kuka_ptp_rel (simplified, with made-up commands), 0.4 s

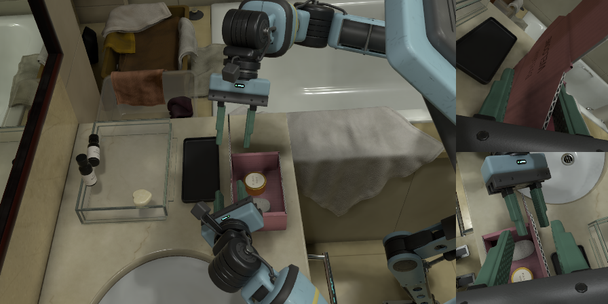R joints 123 27 -60 88 -84 84 -24, 588 -47 241, 17 57 -80, 98 -12 13, 42. L joints 87 18 -37 82 -78 67 -26, 600 -11 122, 1 -96 -27, -89 -13 44, 40. Torso joints 291. Base. Camera 590 630 970, 1 -66 -75, -100 4 -5

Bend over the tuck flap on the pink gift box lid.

R: PTP_REL {A1 -2.35, A2 -1.30, A3 -0.81, A4 -1.49, A5 0.15, A6 -0.67, A7 -5.87}
L: PTP_REL {A1 0.00, A2 -0.04, A3 -0.01, A4 -0.07, A5 -0.01, A6 0.00, A7 -0.05}
